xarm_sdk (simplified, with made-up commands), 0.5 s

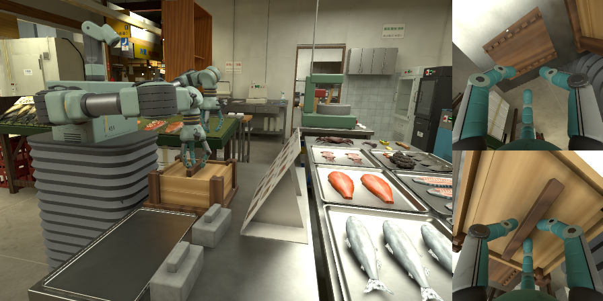R 407 14 135, 9 -4 -100, -100 -2 -9, 35, tips 0 -26 146, 21 13 146, -21 13 146. L 373 313 221, 0 0 -100, -1 -100 0, 45, tips 0 30 147, 26 -15 147, -26 -15 146. Base. Camera 743 -902 427, -23 94 -24, 97 24 1
right.set_servo_cartesian([406.6, 14.1, 135.4, -175.0, -2.3, -89.1])
right.set_gripper_position(208)
right.move_thumb(0.0, -26.2, 146.1)
right.move_index(21.0, 13.3, 145.9)
right.move_middle(-21.3, 13.0, 145.8)
left.set_servo_cartesian([373.3, 313.5, 220.6, -179.9, -0.2, -0.3])
left.set_gripper_position(267)
left.move_thumb(0.0, 30.3, 146.8)
left.move_index(26.4, -15.1, 146.8)
left.move_middle(-26.4, -15.0, 146.4)
base.move(0.0, 0.0, 0.0)

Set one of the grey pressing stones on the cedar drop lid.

right.set_servo_cartesian([446.7, -58.0, 169.8, -176.6, -1.3, -91.5])
right.set_gripper_position(244)
right.move_thumb(0.0, -29.1, 146.1)
right.move_index(24.7, 14.6, 146.4)
right.move_middle(-24.5, 14.2, 146.3)
left.set_servo_cartesian([373.2, 313.6, 220.7, -179.8, -0.2, -0.3])
left.set_gripper_position(268)
left.move_thumb(0.0, 30.4, 146.8)
left.move_index(26.5, -15.0, 146.7)
left.move_middle(-26.5, -15.0, 146.3)
base.move(-0.1, 0.0, 0.0)
